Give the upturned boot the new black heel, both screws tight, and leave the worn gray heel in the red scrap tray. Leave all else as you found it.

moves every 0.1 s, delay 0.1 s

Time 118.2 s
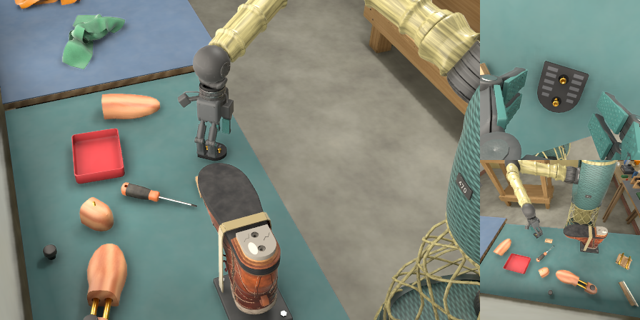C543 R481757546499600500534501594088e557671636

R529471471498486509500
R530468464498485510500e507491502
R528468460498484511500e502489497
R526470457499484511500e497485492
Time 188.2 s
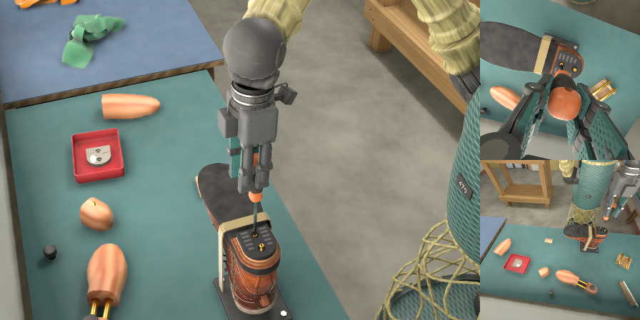C543 R502673429497600496536498407029e557599537

hold
R500498500500502500500
R500494500500499500500
R500490500
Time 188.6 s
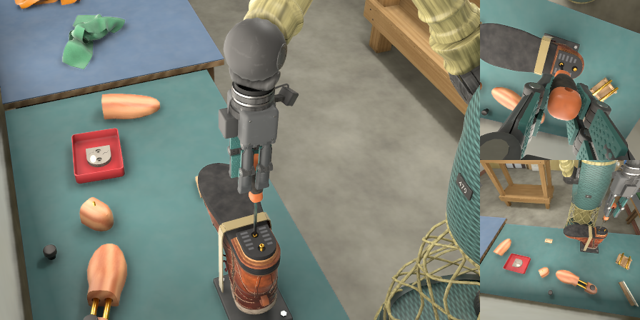C543 R502673428497600497535498406029e558599536

R501489499500496500500
R503493495501478500500e488510503
R504497492502458500500e477519504
R505500491501449500500e475522505
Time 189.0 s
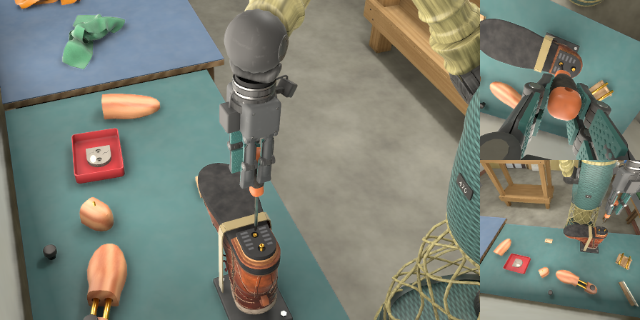C543 R503669428497600497549499413029e556600537

R507500491500447500500e475522506
R508499492499447500500e476522505
R508499494500448500500e478522504
R508500495500448500500e479523503
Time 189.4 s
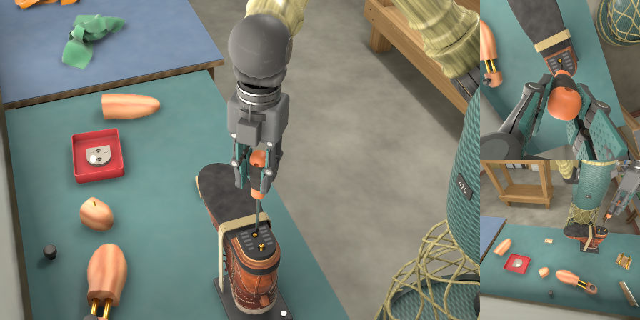C543 R506669424499600497597500474029e545610539

R508500496500447500500e480523502
R507500497500447500500e481522501
R506500498500447500500e482522500
R506500499500447499500e483522499
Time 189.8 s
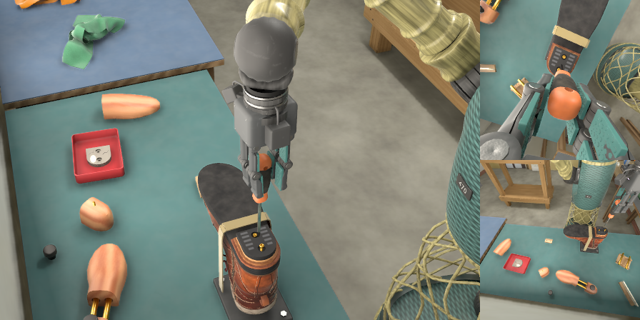C543 R509669422501600497586500552029e537620540

R506500499500447499500e484522498
R504500499500447500500e485521497
R503500500500447500500e487520497
R501500502500448500500
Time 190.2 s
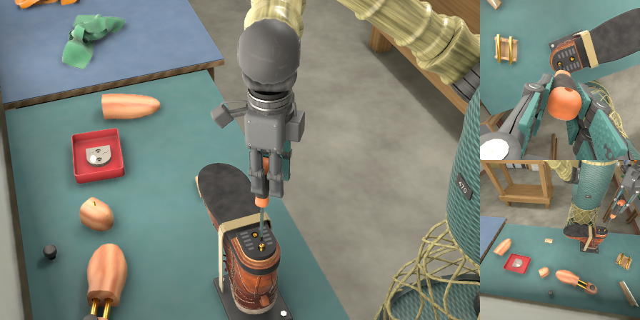C543 R511669422503600500521500598029e529629539

R499500504500448500500e488520500
R498500505499447500500e487522500
R497501504500450500500e489520499
R498500502500470500500e494511499
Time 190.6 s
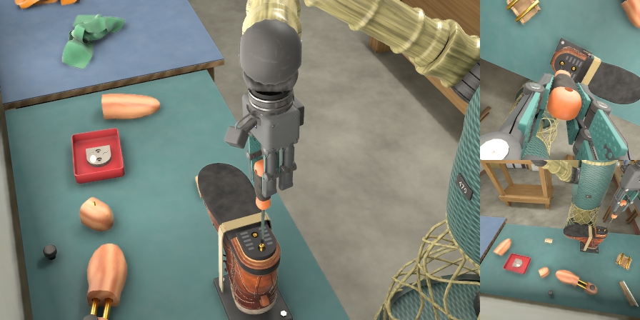C543 R510669424503600502444500583029e524638539

R500500500500490500500
hold
hold
R500504500500503500500e502496502
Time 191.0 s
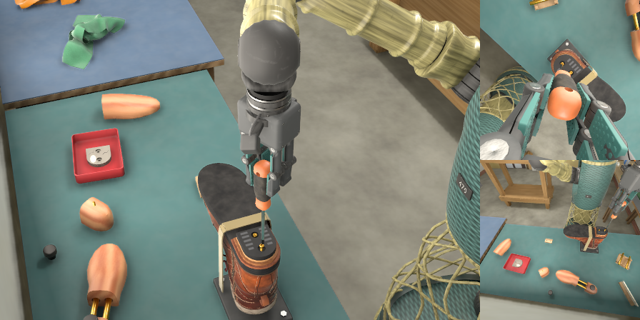C543 R510669424502600503424500565029e522641538

R500508500500506500500e505492504
R501506500500509500500e508486504
R502505499500515500500e508486503
R502505497501530500500e508486500
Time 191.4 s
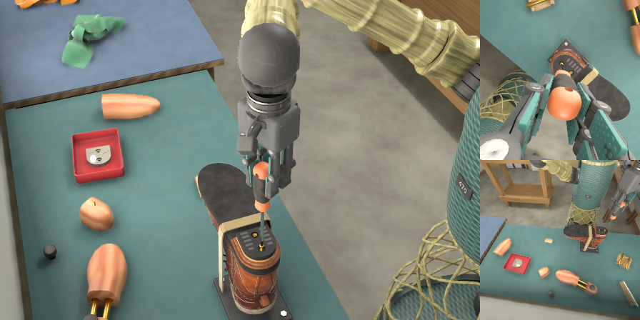C543 R510670424502600502430500571029e525637540

R503506495501545499500e510484498
R502506494501553499500e512481498
R501506494501555500500e514480497
R499506493501556500500e515480496
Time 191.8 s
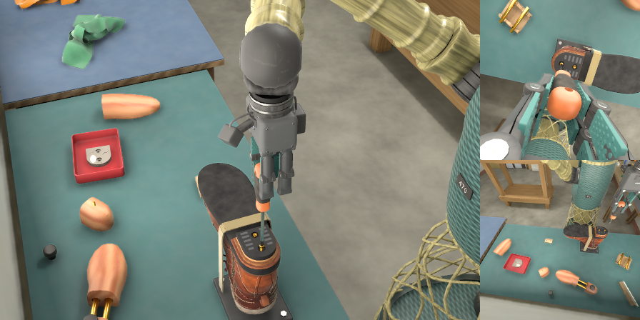C543 R511670423503600500482500598029e529629540

R498507494501556500500e516479495
R497507494501556500500e517478494
R496507495502555500500e519477493
R495507496502556499500e520477492
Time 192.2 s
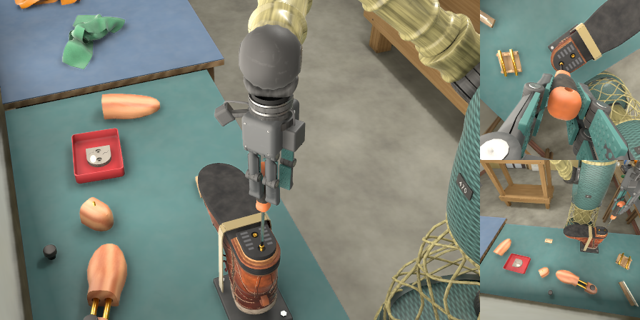C543 R511670420503600497553501585029e536620538

R494507497502556500500e521477491
R494507499502555500500e522478489
R493507500502556499500e524478488
R493507501502556499500e526477485
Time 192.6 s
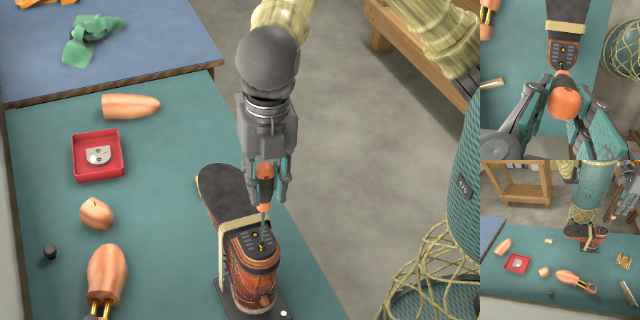C543 R509670419500600495600500507029e546610535

R495507502503555500500e527477483
R496507503503551500500e526480483
R496507503503546499500e521485485
R496507504502545499500e517488486
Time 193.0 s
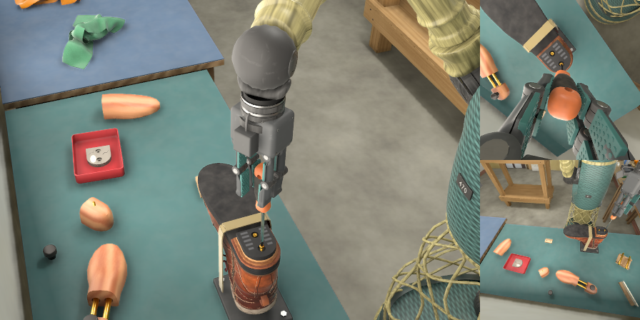C543 R506670419498600496573499432029e557600530

R497507505502550499500e522485483
R499507506502554500500e529483479
R501507505503555500500e533482475
R501506505503555499500e535484472
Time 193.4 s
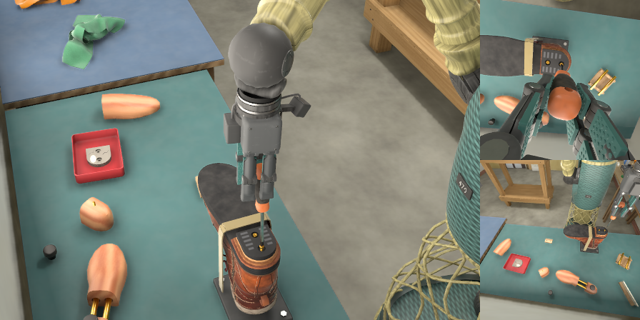C543 R505671422497600497507497400029e567593525

R502506505502556499500e535486470
R502506504502547500500
R502505502502525500500
R500505500502508500500
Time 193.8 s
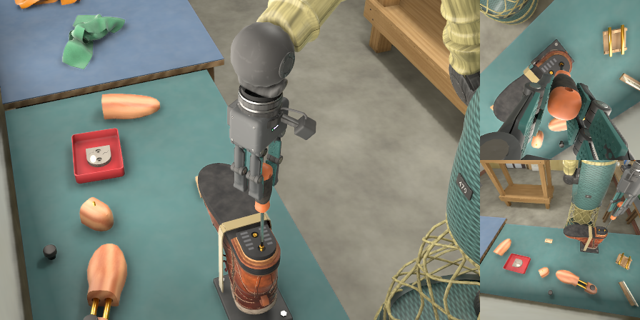C543 R506671424498600500435499424029e581587514

hold
hold
R501500500501503501500
R501495499501501501500
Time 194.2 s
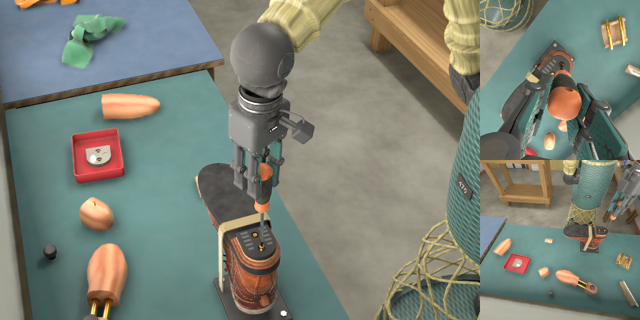C543 R506671424498600501430499429029e582587513

R499494498501480500500
R498497496500456499500e469511522
R497500496499444499500e461515528
R498501495499443500500e463517525
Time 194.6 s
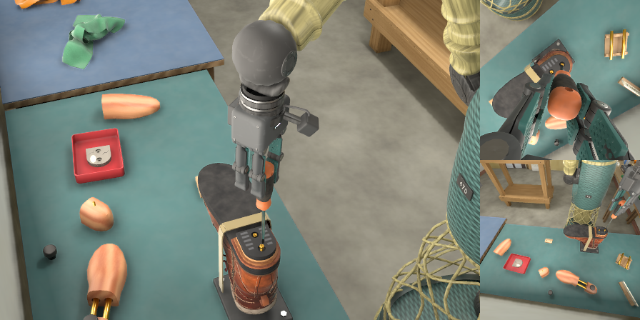C543 R506669423497600502446500416029e577589517

R502500493500443500500e465519522
R504500493500443500500e466520518
R503500495500442500500e468521517
R504500496499443500500e470522515
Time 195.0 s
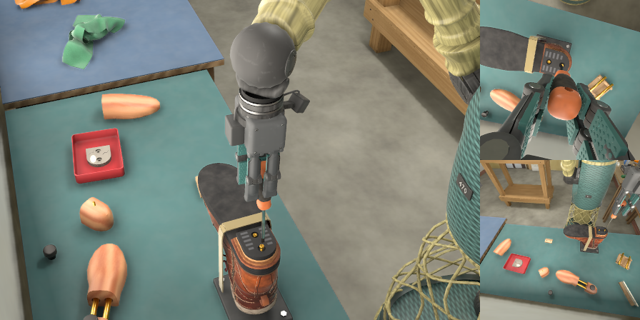C543 R506669420498600499540500408029e562597526

R506500496499443499500e471523514
R506500497500443500500e472524511
R506500499500443500500e473524510
R507500500500443500500e475524509
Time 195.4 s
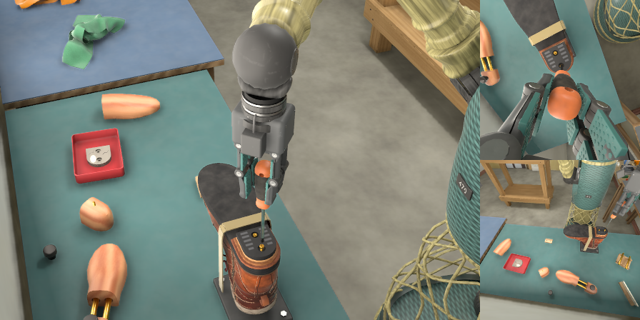C543 R507669419499600498596500472029e549607533

R506500502500442500500e477524508
R506500502500442500500e479524507
R505500503500444499500e480523506
R504500504500445500500e481522505
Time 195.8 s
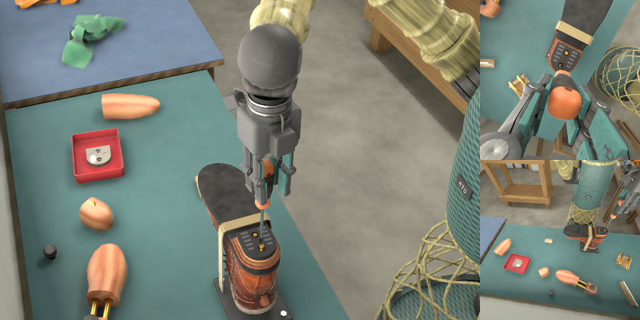C543 R510669420501600498583500556029e539617537

R503500505500446500500e483522505
R502500506500445500500e484523504
R500500506500445500500e485522503
R499500505500446500500e486521501
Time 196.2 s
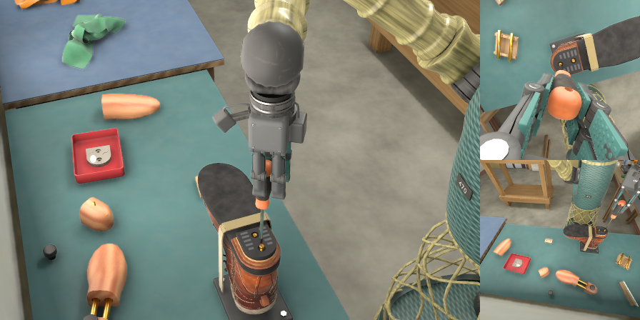C543 R511669422502600500513500599029e531627539

R499500504500447500500e486521500
R498501504500447500500e487520500
R497503503500459500500e491516500
R499506501500481500500
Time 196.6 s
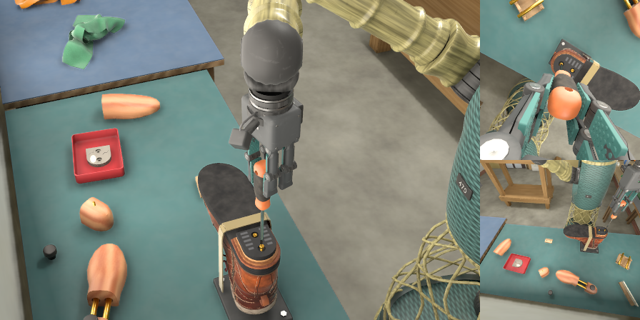C543 R510669424501600502436500577029e525636540

R501506499500508500500
R503503497500533500500e506489501
R503504495501547500500
R502504494501553500500e511481498
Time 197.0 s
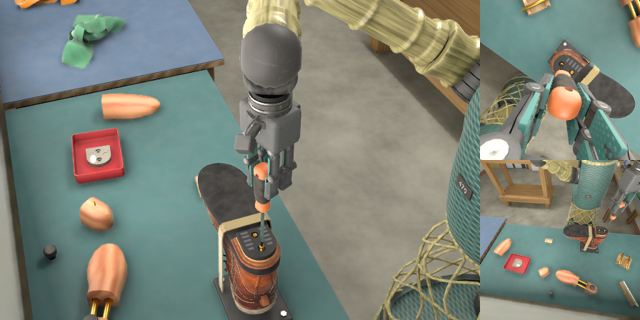C543 R510671424501600501441500581029e525636540

R501504494501555500500e512481498
R500505494501556500500e514479498
R499505494501556500500e516478496
R498505494502556500500e517478495
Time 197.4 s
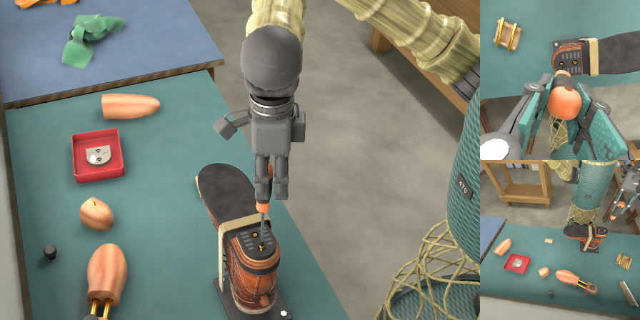C543 R511671422503600500507500600029e530628539

R497505495502555500500e518478493
R495505496502557500500e519477493
R494505497502558500500e521476492
R494505498502558499500e522475490
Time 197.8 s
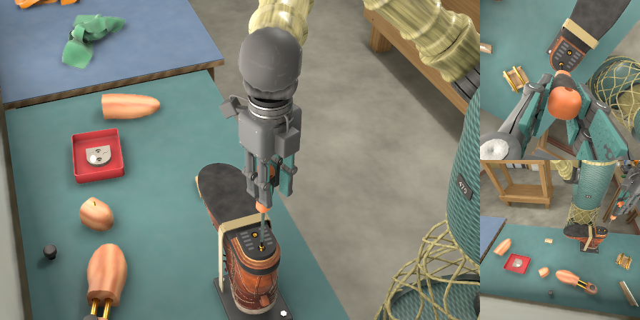C543 R510671419502600497585500553029e538618537

R494505499502558500500e524475488
R494505501503558500500e525476487
R494505502502558499500e527476485
R494505504502558499500e528476484
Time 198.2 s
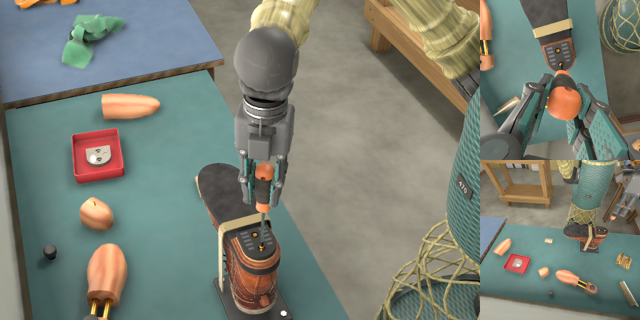C543 R507671419499600496595499470029e548608534

R496505504503559499500e529477482
R497505505503559499500e531478480
R498505506502558499500e533479478
R499505506502558499500e534480476
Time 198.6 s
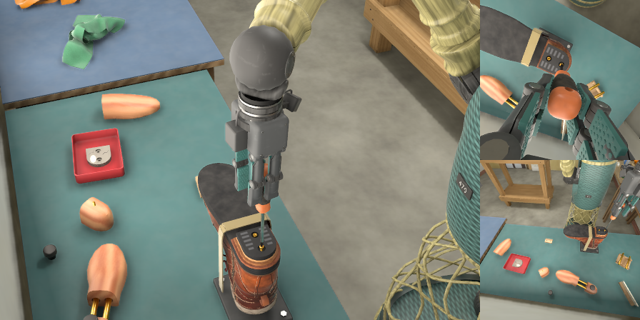C543 R505671420498600497538498408029e560598528

R500504506502558499500e534482474
R501504505502558499500e536484472
R502504505502555499500e535486471
R502503503502535500500e523491480
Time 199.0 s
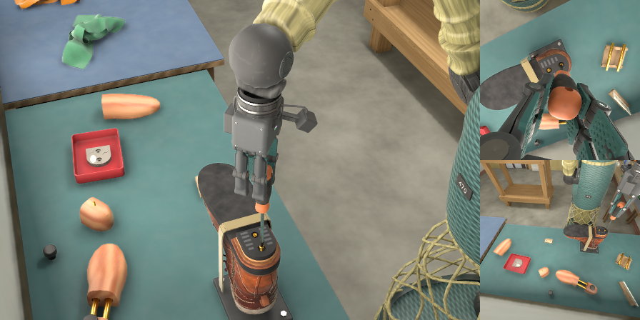C543 R505671423498600499455498411029e575590519

hold
R499503501501503500500
R499503501
hold
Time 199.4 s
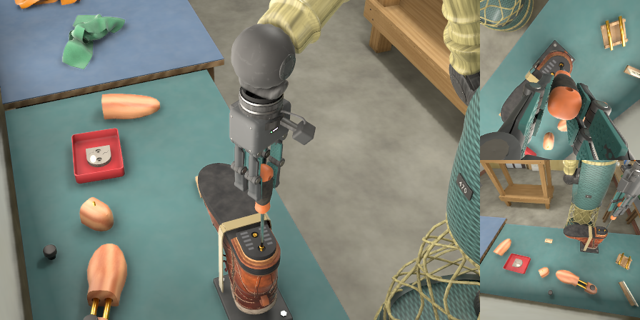C543 R506671424498600501430499428029e580587514

hold
R500499500501503500500
R500495500501502500500
R499494498500480500500
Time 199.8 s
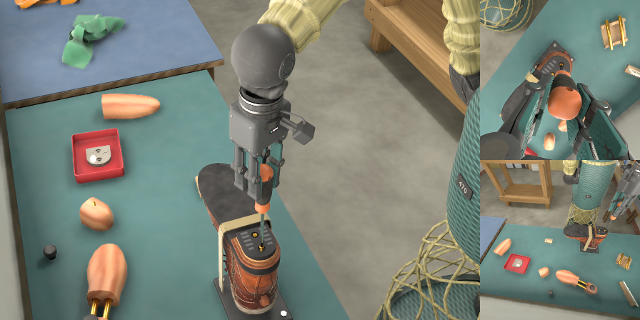C543 R506671424498600501429499430029e581587514

R498496496499456500500e471511522
R497500496500445499500e463516525
R498501495500443499500e463519523
R502500493499443500500e465520520
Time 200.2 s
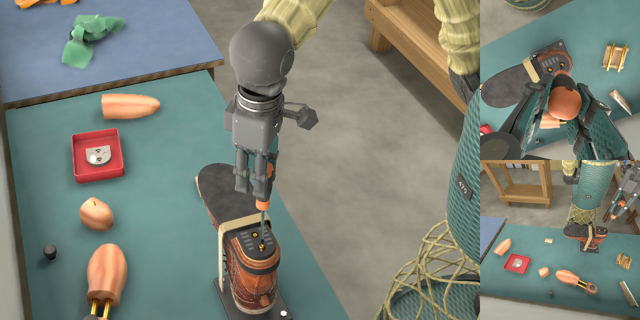C543 R505670423498600500476500403029e571591521

R503499493499443500500e468520518
R503499495500443500500e469521515
R504500495500443500500e470522513
R505501496500443500500e472523512
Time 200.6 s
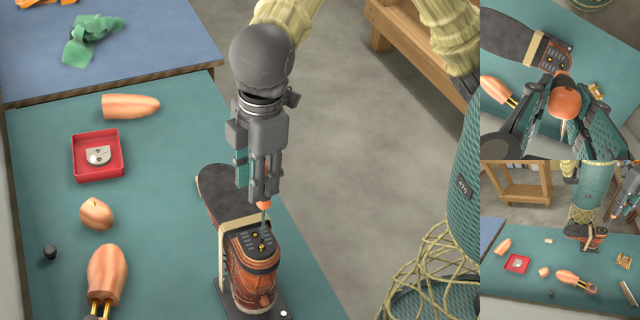C543 R506669420499600499559500419029e557600529

R507500498500443499500e474523511
R507500499500443499500e475524510
R506500499499442500500e476524509
R506500501499443500500e478523508
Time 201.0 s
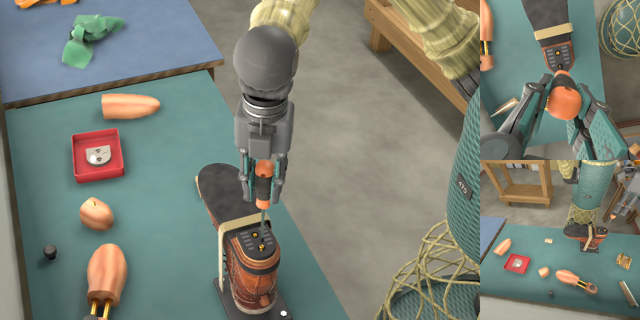C543 R508669419500600499599500483029e545610534

R507500503500443500500e479523507
R505500504500444500500e480523506
R503500504500445500500e482522505
R503500505500445500500e483522504
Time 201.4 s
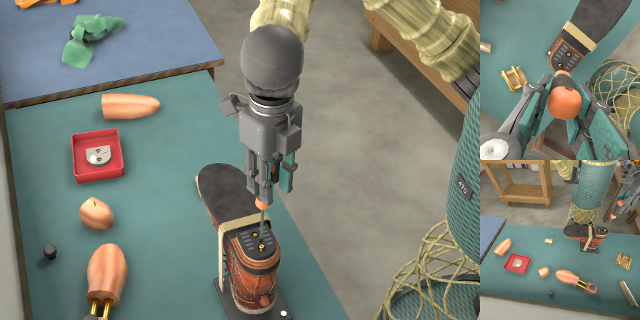C543 R510669420501600499569500573029e536620537

R502500505500445500500e484522504
R500500505500446500500e485522503
R500501505500448500500e486521502
R499501505500448500500e488520501
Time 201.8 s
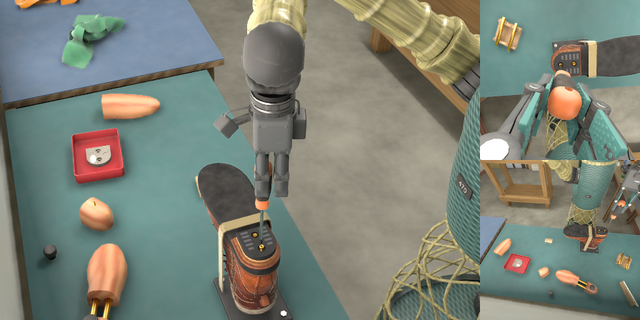C543 R511669422501600500493500600029e529630539

R497500504500448500500e489519500
R497501503500458500500e490517500
R499505502500479500500
R501507500500504500500
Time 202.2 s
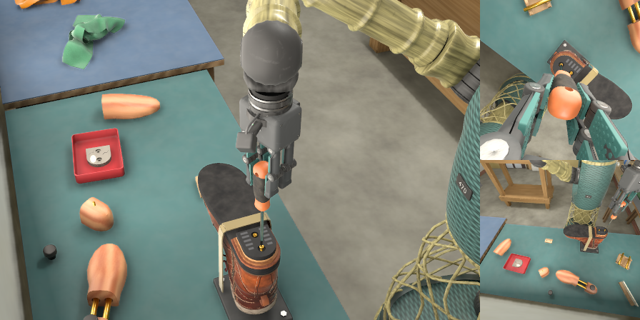C543 R510670424501600501427500569029e524639540

R503504497500530500500e506490500
R503504495501547500500e509484499
R502504494501553500500e512481498
R501504494501555500500e513480497
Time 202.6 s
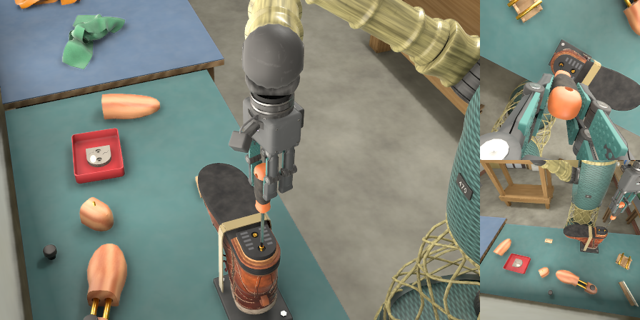C543 R511671424501600501456500590029e525635540

R500504494501555500500e514479496
R499504494501555500500e515478495
R498504494502555500500e516478494
R497505495502555500500e517477493
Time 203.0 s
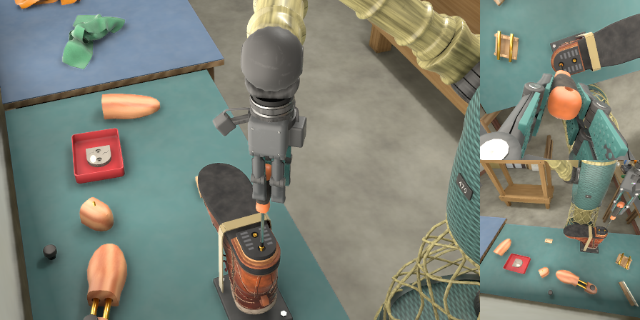C543 R511671421502600499535500593029e531626539

R496505496502557500500e519476492
R495505497502558500500e520477491
R494505498502558500500e521477490
R493505499503558499500e523476488
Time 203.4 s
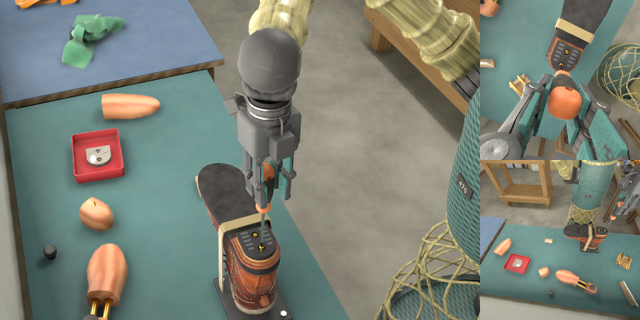C543 R509671419501600497593500536029e539617537

R493505501503558499500e524476487
R494505502503558499500e526476487
R495505503503558500500e527476485
R496505504503558499500e529477484
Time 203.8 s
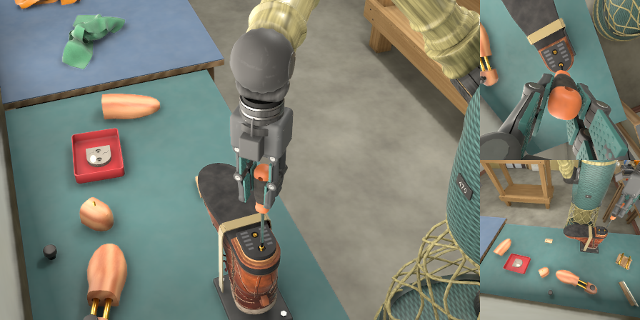C543 R506671419500600496587498451029e549606533

R497505505503558499500e531478482
R498505506502557499500e531479481
R500504506502558499500e533479479
R501504506502558499500e534480476
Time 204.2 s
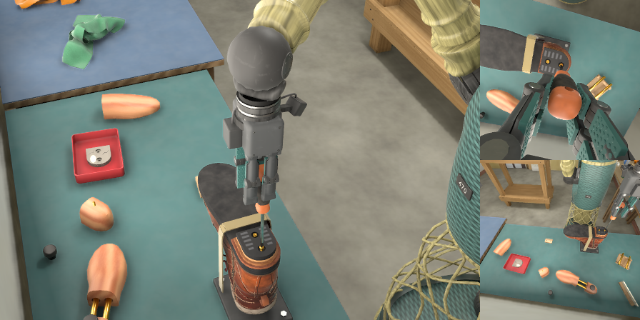C543 R505671421498600497520498402029e562597527

R502504505502558499500e535482474
R502503505502555499500e535485472
R502503503502536500500e523491480
R501503501502514500500
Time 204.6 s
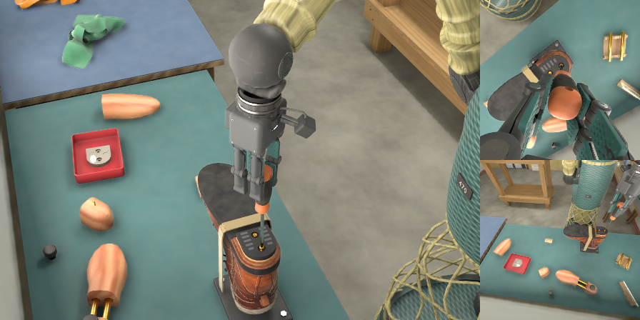C543 R505671424499600499439499421029e577589518

R500503501501503500500
R499503501
R500502500501501500500
R500499500501503500500
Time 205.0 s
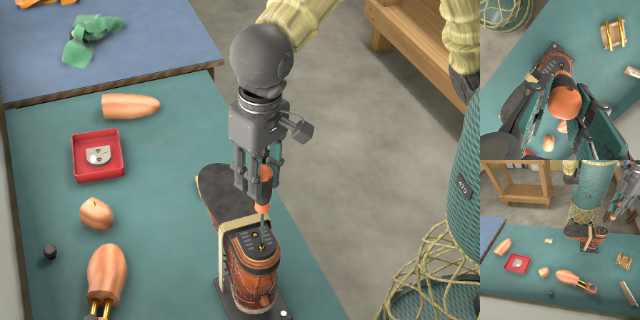C543 R506671424499600500430499429029e578588516

R501495500
R500494498501483500500
R498497496500457500500
R496500495499445500500e464517524
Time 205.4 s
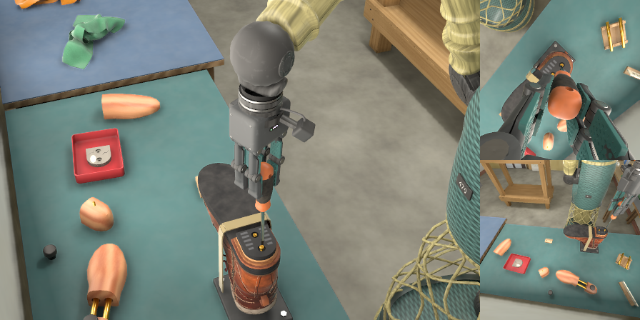C543 R506670424499600501431500428029e578588516

R498500495499443499500e462520523
R501499494500443500500e465521519
R503500493500443500500e467521516
R504501494500443500500e469521514
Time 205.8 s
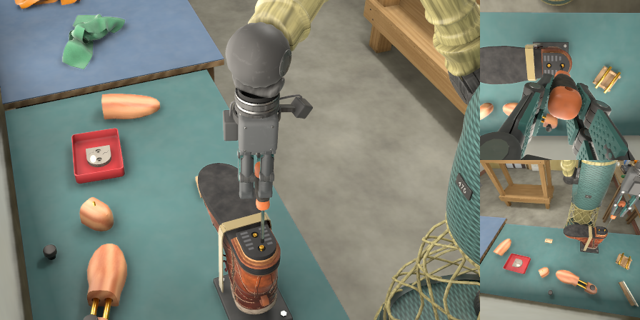C543 R505670421499600500517500401029e562596526

R504500495499443499500e471522513
R505499496499442499500e473523511
R506500497500442500500e475523510
R507500499500443500500e476523509
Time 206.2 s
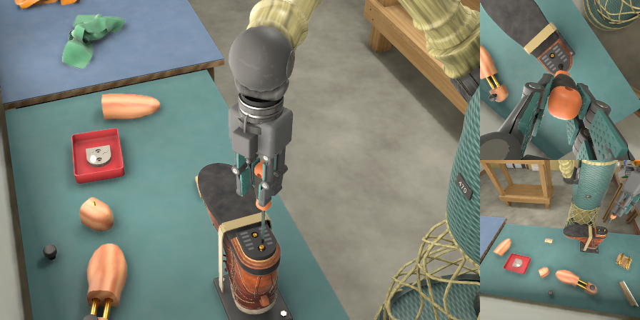C543 R507670419500600499587499450029e550606531

R507500500500443500500e477523509
R506500501500443500500e478523508
R506501502500442500500e479523507
R505501504500443499500e481523507
